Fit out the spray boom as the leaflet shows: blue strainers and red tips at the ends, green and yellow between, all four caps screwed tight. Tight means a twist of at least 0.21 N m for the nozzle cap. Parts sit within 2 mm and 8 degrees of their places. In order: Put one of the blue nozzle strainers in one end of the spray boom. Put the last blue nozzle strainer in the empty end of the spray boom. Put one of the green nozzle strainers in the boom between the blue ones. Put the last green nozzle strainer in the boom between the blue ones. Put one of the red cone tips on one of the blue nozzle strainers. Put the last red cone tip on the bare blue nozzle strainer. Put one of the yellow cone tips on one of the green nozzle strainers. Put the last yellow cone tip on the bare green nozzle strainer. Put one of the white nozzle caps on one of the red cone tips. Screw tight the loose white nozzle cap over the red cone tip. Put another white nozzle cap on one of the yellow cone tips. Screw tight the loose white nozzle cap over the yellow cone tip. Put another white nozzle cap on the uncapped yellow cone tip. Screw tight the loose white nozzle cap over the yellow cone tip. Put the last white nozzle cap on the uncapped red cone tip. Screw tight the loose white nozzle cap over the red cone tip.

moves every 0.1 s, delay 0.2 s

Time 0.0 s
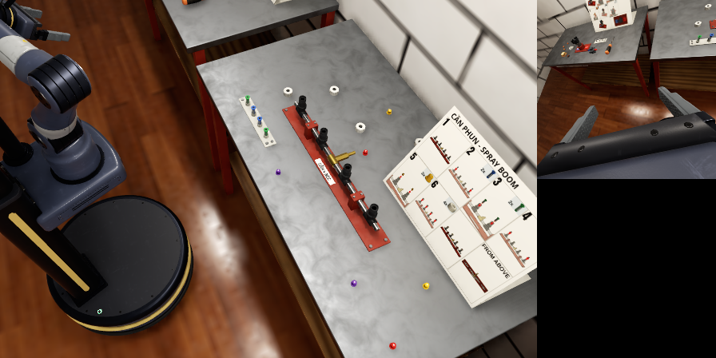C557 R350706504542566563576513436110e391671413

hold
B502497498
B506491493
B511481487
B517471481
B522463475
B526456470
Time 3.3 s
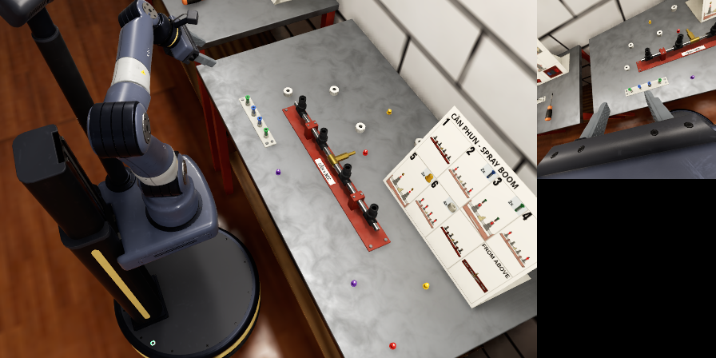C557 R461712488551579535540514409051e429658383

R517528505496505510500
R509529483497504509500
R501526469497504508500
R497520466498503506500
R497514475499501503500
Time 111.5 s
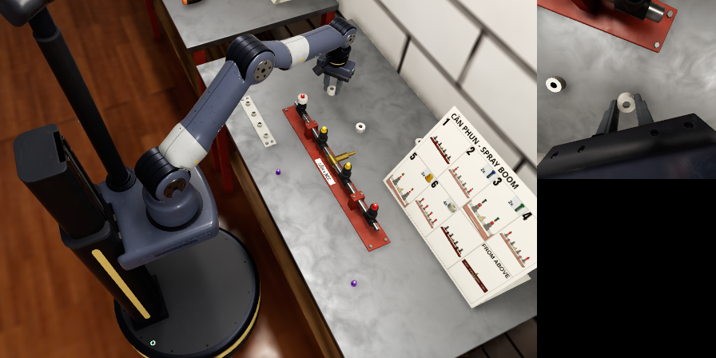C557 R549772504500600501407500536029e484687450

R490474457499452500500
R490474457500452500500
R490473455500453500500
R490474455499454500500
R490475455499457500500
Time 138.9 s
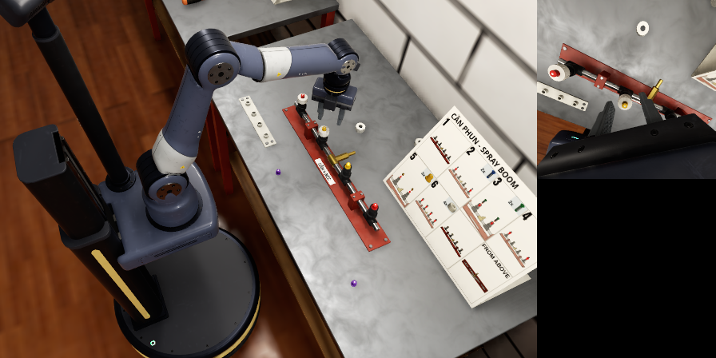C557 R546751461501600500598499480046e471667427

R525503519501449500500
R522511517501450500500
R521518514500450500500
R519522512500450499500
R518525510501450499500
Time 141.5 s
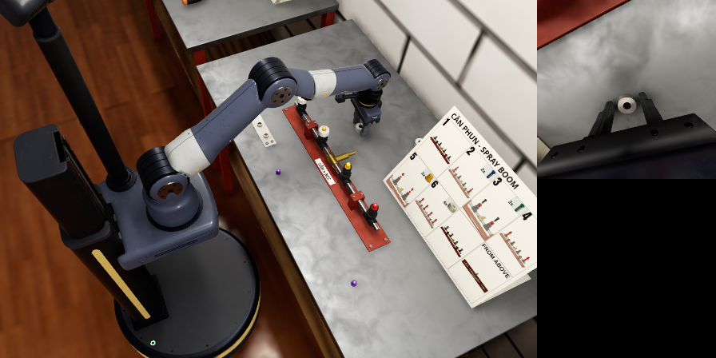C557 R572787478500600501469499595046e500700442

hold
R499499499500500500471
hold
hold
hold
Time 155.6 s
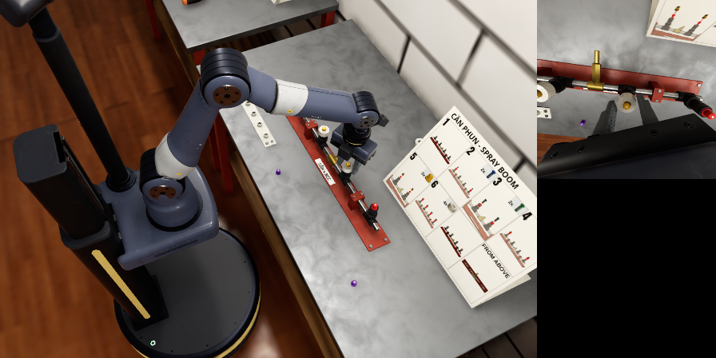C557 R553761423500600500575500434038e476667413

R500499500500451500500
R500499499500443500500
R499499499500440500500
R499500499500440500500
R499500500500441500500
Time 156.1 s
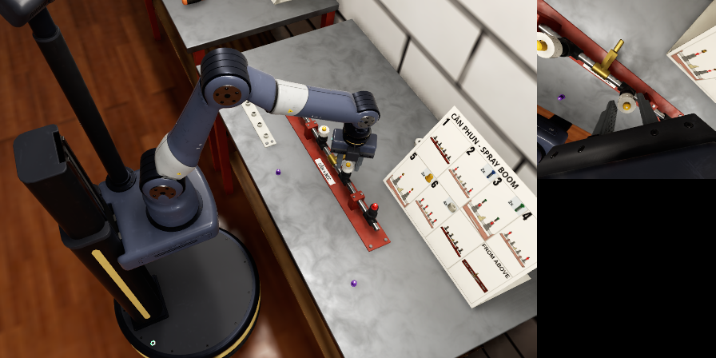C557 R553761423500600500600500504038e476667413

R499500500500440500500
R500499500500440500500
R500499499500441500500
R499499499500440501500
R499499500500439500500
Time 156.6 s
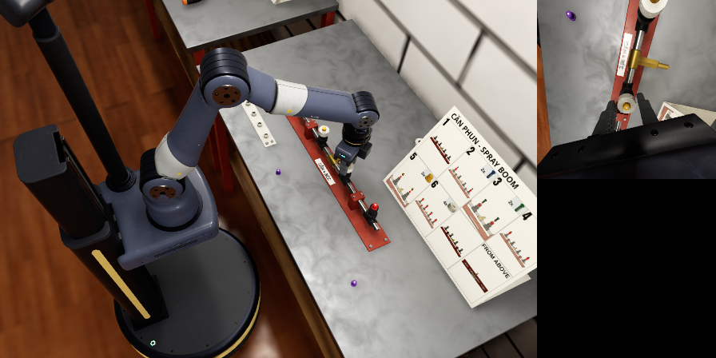C557 R553761423501600500541500591038e476667413

R499500500500440500500
R499500500500440500500
R500500500500440500500
R500499500500440500500
R499499499500441500500
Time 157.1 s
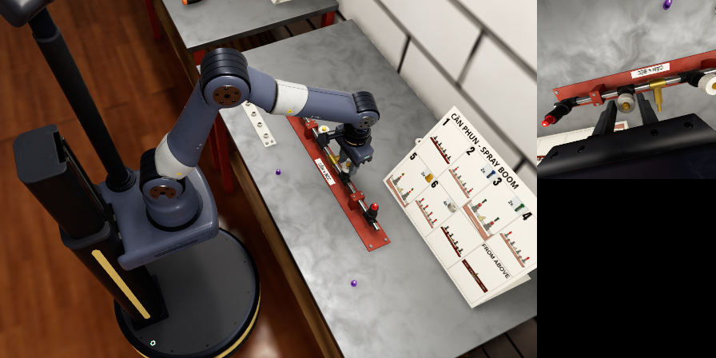C557 R553762423500600500435500576038e476667413

R499499499500440500500
R499499499500440500500
R500499500500440500500
R500500500500442500500
R499500500500444500500
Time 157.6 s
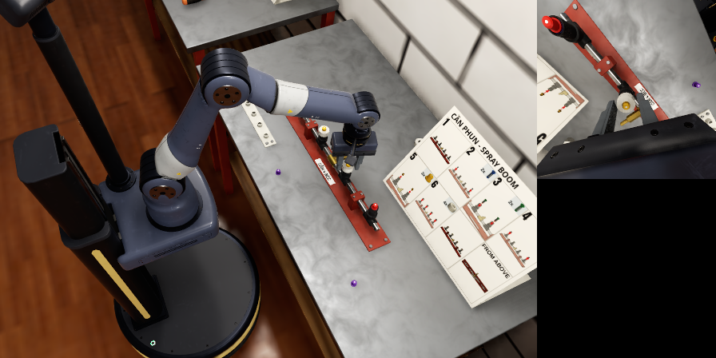C557 R553761423500600500403500475038e476668413

R499499499500458500500
R499499499500480499500
R499499500500495499500
R499499500
hold
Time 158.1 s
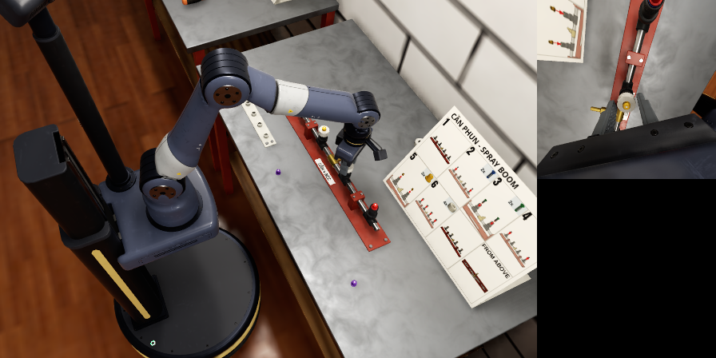C557 R553761423501600500443500418038e476667413

R500500499500500500479
hold
hold
hold
R499500500500512500500
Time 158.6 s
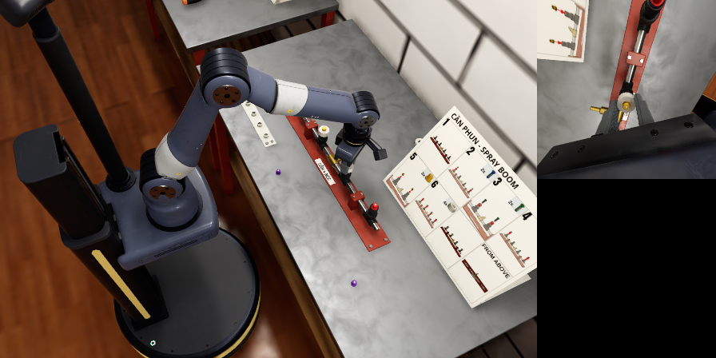C557 R553761423501600500443500418030e476667413

R499500500500533500500
R499500500501549500500
R499500500501557500500
R499500500500560500500
R499500500500560500500
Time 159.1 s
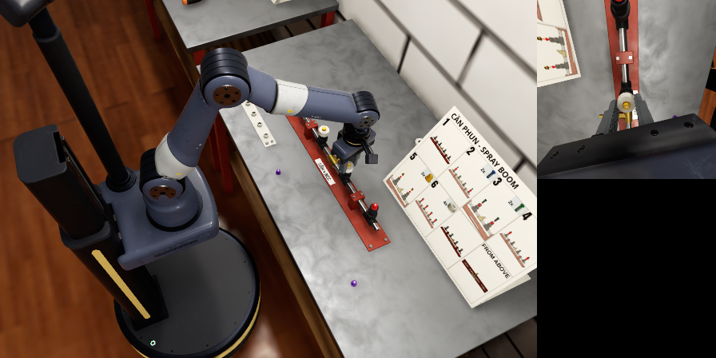C557 R553761423501600500409500458029e476667413

R499500500500560500500
R499500500500559500500
R499500500500560500500
R499500500500561500500
R499500500500560500500
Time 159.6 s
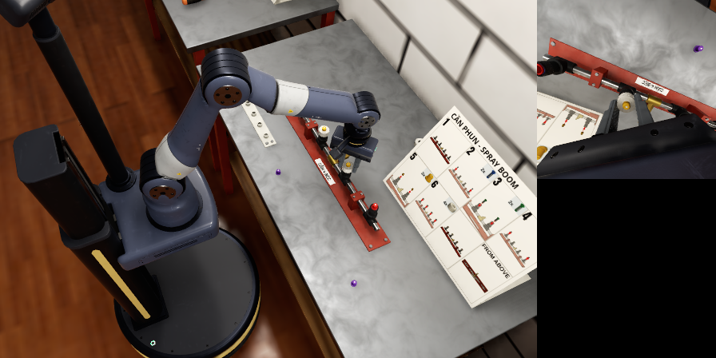C557 R554762423500600500422500563029e476668413

R498500500500560500500
R498499500500560500500
R498499500500561500500
R498499500500560500500
R498499500500560500500
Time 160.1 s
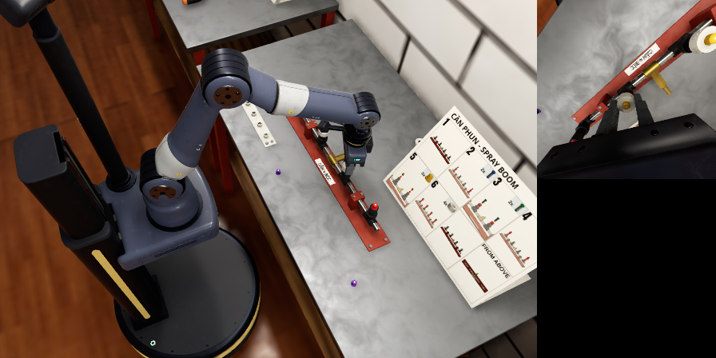C557 R554762423500600500534500594029e476668413

R498499500500559500500
R499499500500561500500
R499499501500560500500
R499499501500560500500
R499499501500558500500
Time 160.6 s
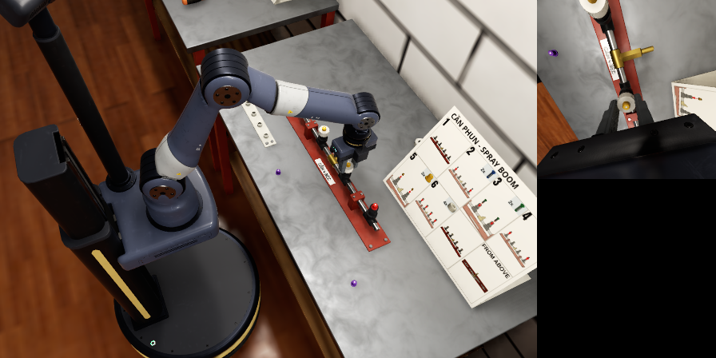C557 R554762423501600500598499521029e476667413

R499499501500556500500
R499499501500542501500
R499499501500521501500
hold
hold
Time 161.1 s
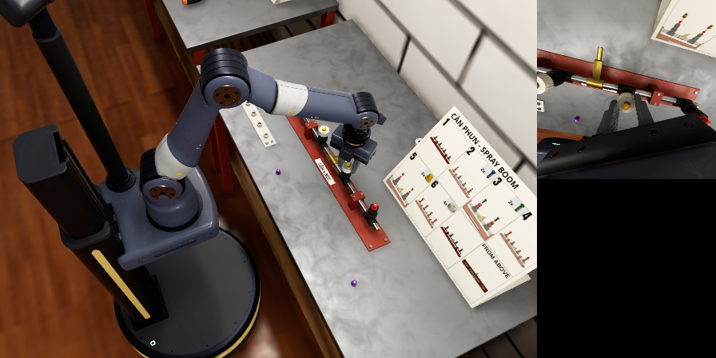C557 R553762423500600499576499435029e476668413

R499499501501499500515
R499499501501499500509
hold
R500499499500500500500
R500500499500496500500
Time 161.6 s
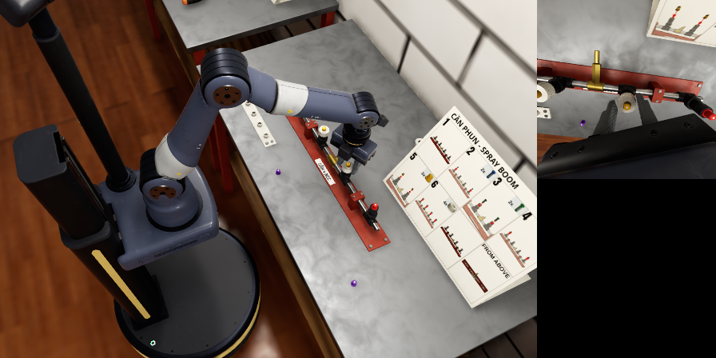C557 R553762423500600500575500434038e476668413

R499500499500478500500
R499499500500458500500
R499499500500446500500
R500499500500442500500
R500499499500441500500
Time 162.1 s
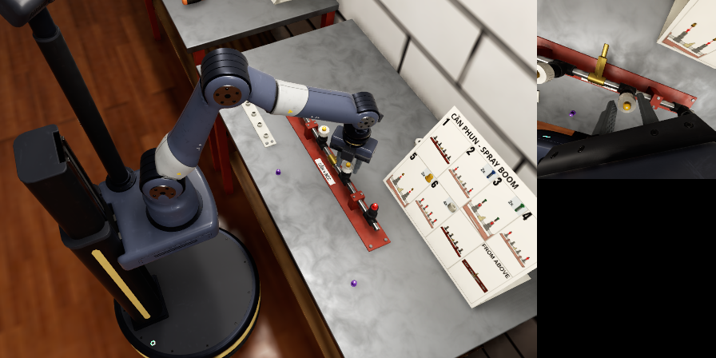C557 R553762423500600500596500471038e476668413

R499500499500441500500
R499500499500440500500
R499499500500440500500
R499499500500441500500
R499500500500441500500
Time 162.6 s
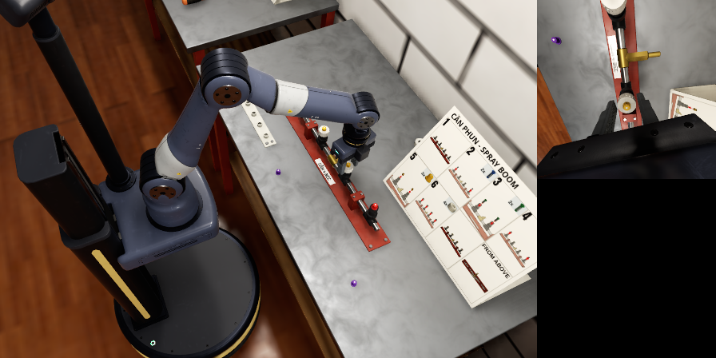C557 R553762423501600500568500574038e476667413

R500500499500441500500
R500499499500440501500
R499499500500440501500
R499500500500440500500
R499499500500440500500
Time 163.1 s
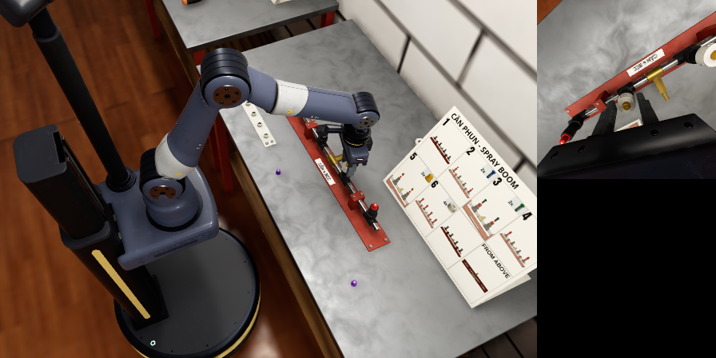C557 R553762423500600500464500593038e476668413

R499499500500440500500
R500499500500441500500
R500500499500440500500
R499500499500440500500
R499499499501440500500
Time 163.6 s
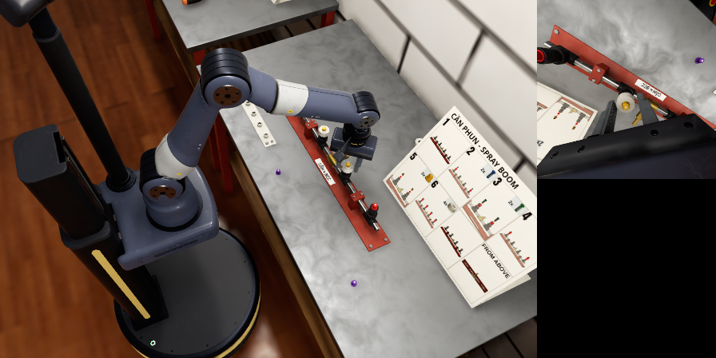C557 R553762423500600500400500508038e476668413

R499499500501443500500
R500500500500449500500
R500500500500469499500
R499499499500489499500
hold
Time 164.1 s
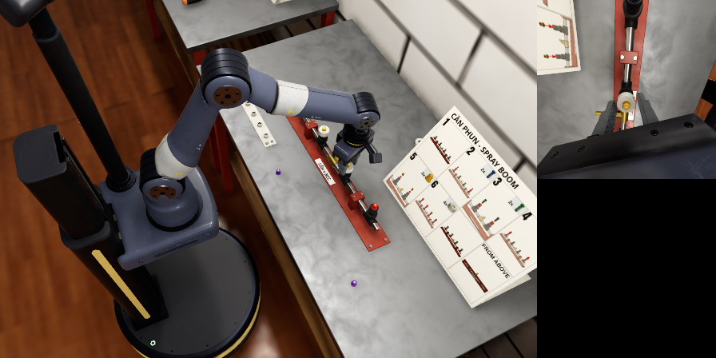C557 R554762423500600500442500418038e476668413

hold
R500500500500500500479
hold
hold
R499499500
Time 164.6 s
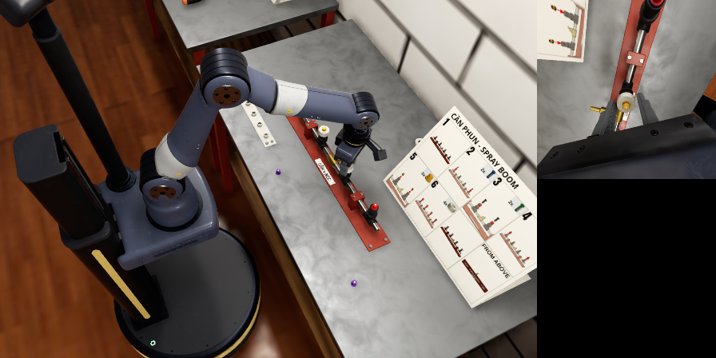C557 R553762423501600500443500418031e476668413

R499499500500504500500
R499499500500524500500
R499499500500545500500
R499499500500556500500
R499499500500559500500
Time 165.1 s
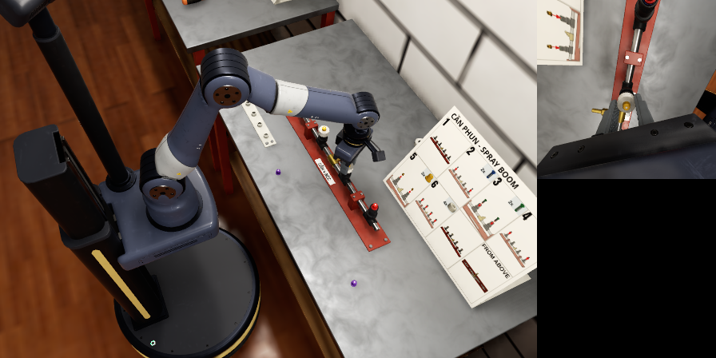C557 R553762423501600500425500433029e476668413

R499499500500560500500
R499499500500559500500
R499499500500561500500
R499499500500561500500
R499499500500559500500
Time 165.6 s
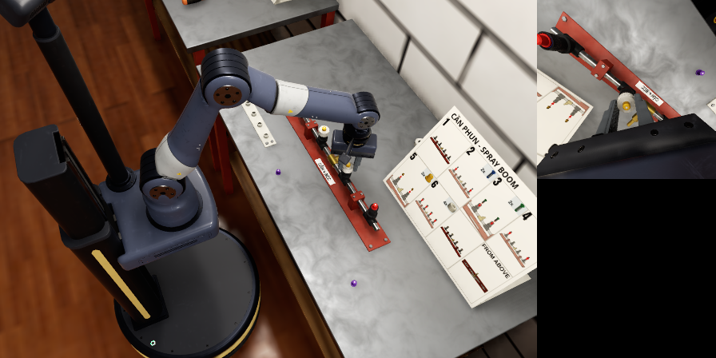C557 R554762423500600500407501537029e476668413

R499499500500559500500
R499499500500560500500
R499499500500561500500
R499499500500560500500
R499499500500560500500
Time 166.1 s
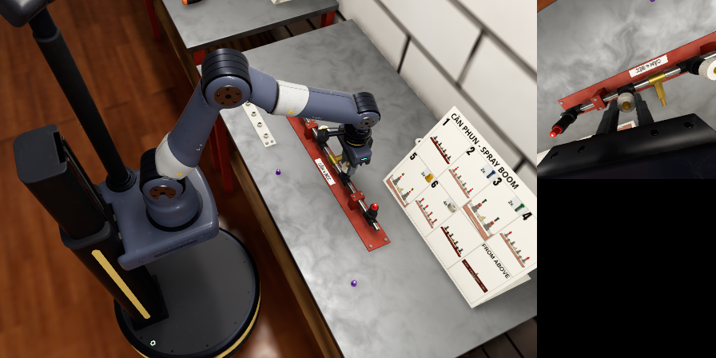C557 R554762423500600500492500600029e476668413

R499499500500560500500
R499499500500561500500
R499499500500560500500
R499499500500560500500
R499499500500558500500
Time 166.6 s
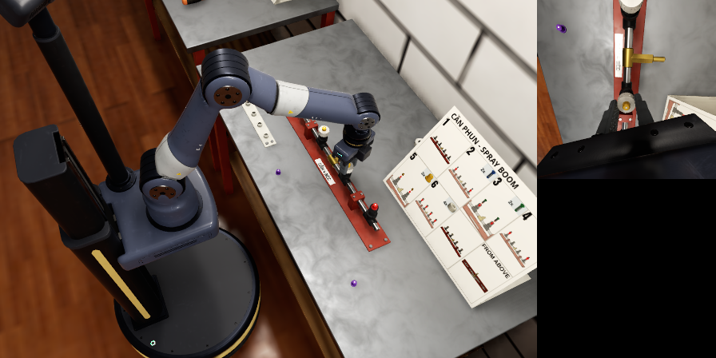C557 R554762423500600500586500550029e476668413

R499499500500555500500
R499499500500546500500
R499499500500537500500
R499499500500529500500
R499499500500523500500
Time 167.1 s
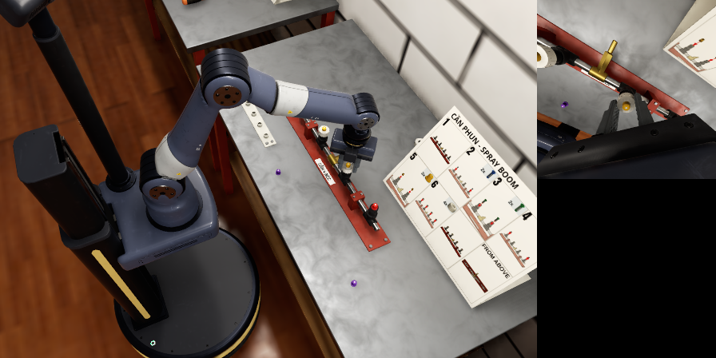C557 R553762423501600500591499458029e476668413

R499499500500514500500
hold
hold
R499499500500517500500
R499499500500531500500
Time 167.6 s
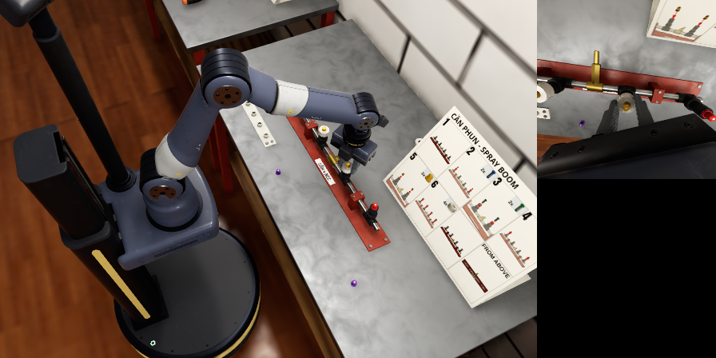C557 R554762423501600500575499434029e476668413

R498499500500523500500
hold
hold
hold
R498499500500501501517
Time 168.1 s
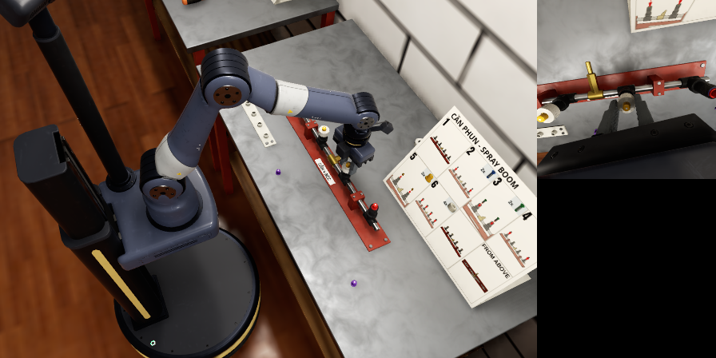C557 R554762423501600500554499416029e476668413

hold
R499499499500501500500
R500500499
hold
hold
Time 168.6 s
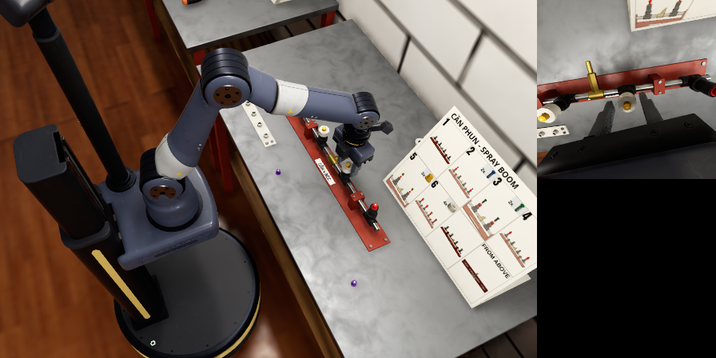C557 R553762423500600500552500415046e476668413

hold
R492485499500495499500
R485471498501489499500
R480460497501479498500
R478455497501469497500
R476452497500462496500
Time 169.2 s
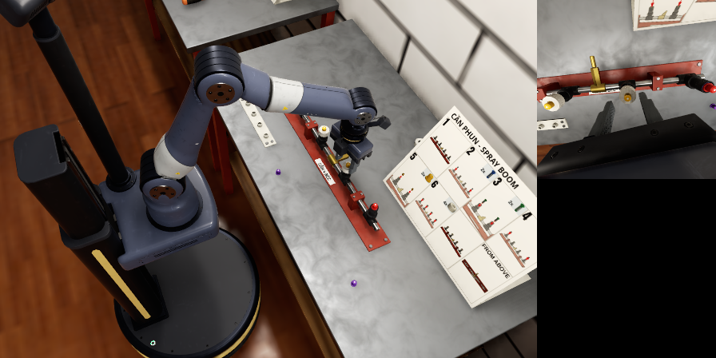C557 R548752422502600501566499425046e468663412

R475452497499459495500
R477452499499456494500
R478453501498454494500
R482454506496453494500
R487458513495453493500
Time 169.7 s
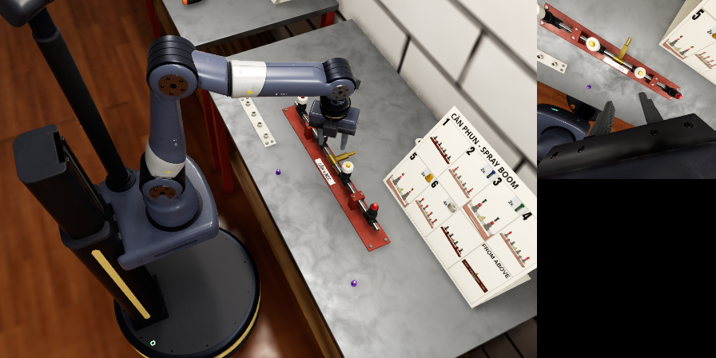C557 R537728422510599504598491484046e446656409

R499471524494453493500
R511485532493453493500
R523497534492452493500
R529505529491454493500
R533510525490454492500
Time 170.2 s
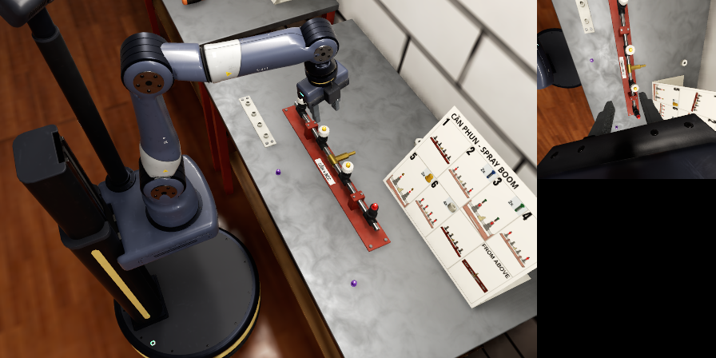C557 R536712433520598505572482567046e443656411

R535512523489454492500
R536513520488454492500
R536513518487454491500
R536512517486455491500
R536513516484455492500
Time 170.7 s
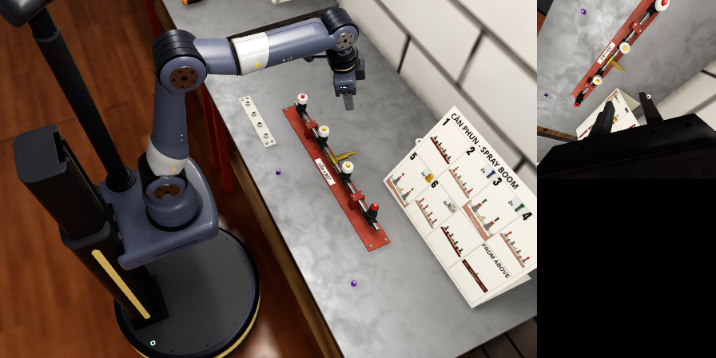C557 R555718446528596505493497600046e458660417

R537514515483456492500
R536514515482456492500
R536515515481457492500
R536517514480457493500
R536521512479458493500
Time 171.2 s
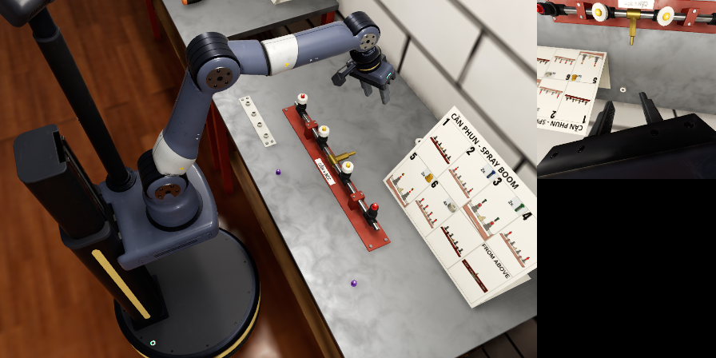C557 R575726455538592503424530557046e474668424

R536524511479458493500
R535526510477459494500
R534530508476459494500
R533535506475459494500
R532538504474460495500
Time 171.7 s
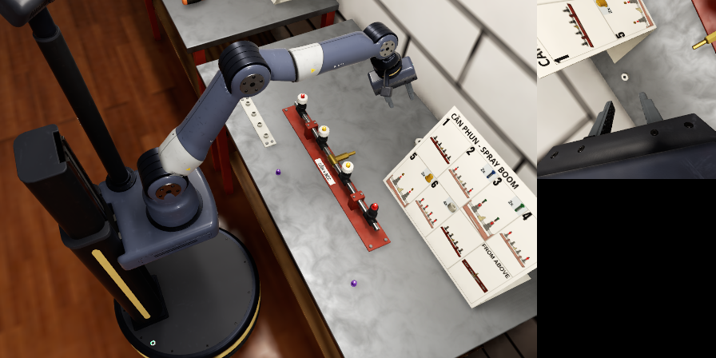C557 R595739462547588500415545473046e489681431

R529542502474462496500
R526543500475465496500
R524544497476467497500
R523545496478471497500
R519537496485480498500
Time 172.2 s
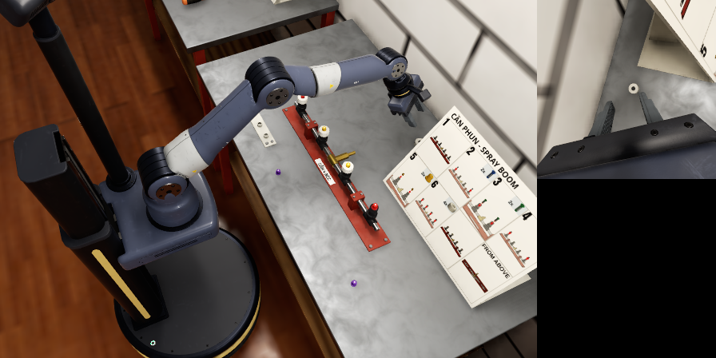C557 R611762464555583495462520410046e502698436

R513527498491488499500
R507514498496494499500
hold
R499499499
hold
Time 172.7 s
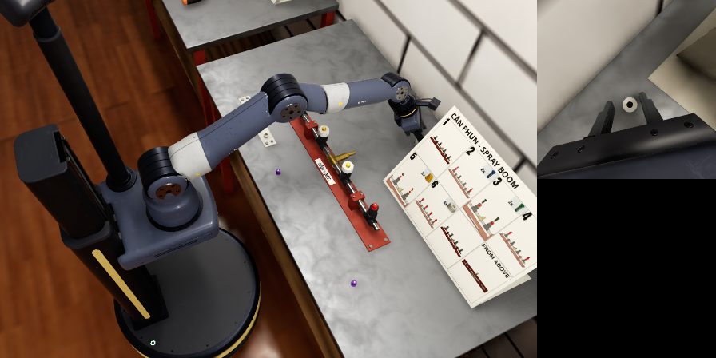C557 R618777463559581494489500401046e507708437

R499501499
R500510499
R500519499
R500520500
R499515500
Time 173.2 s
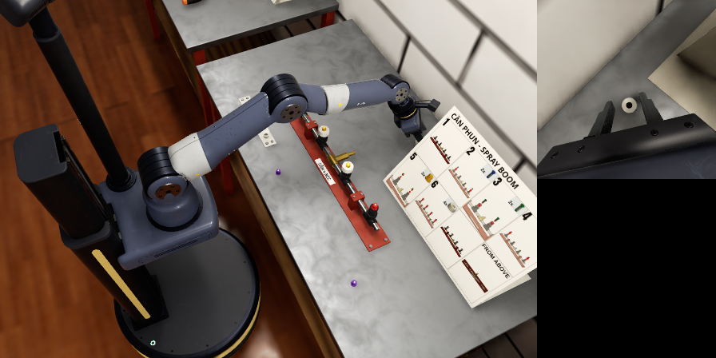C557 R618780463559581494489501401046e508709437

R499507500
hold
R499499499
hold
hold
hold
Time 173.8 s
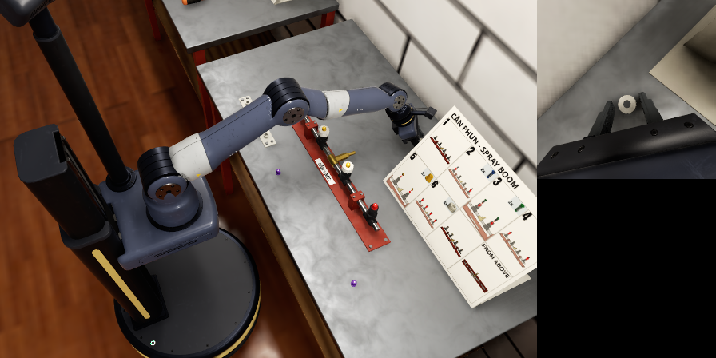C557 R618786463559581494489501401046e508711438

R499499499499500500471
hold
hold
hold
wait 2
R496492500
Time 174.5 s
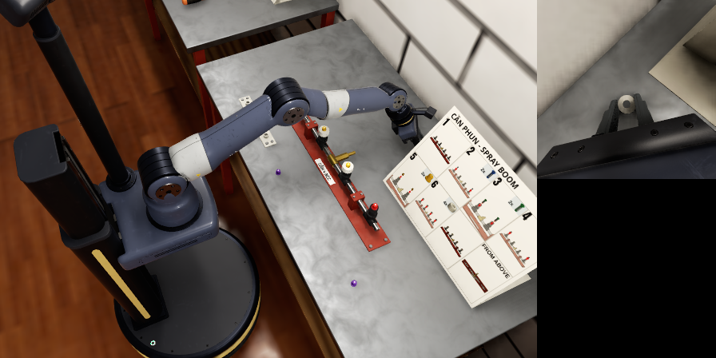C557 R618786463559581493489500401029e508711438

R489478501500501500500
R481464500500502500500
R476456498500504500500
R473456490500505500500
R470461479500505500500
R469468468500505501500
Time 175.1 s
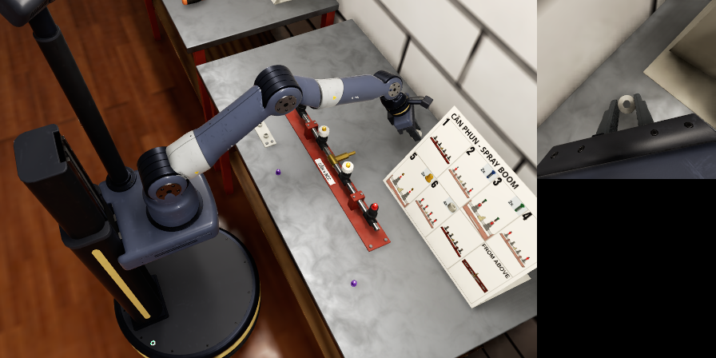C557 R610770463559580491485500401029e499694436

R469474461500506501500
R471481457500506501500
R472485454500507500500
R473488453500507500500
R473490452500506500500
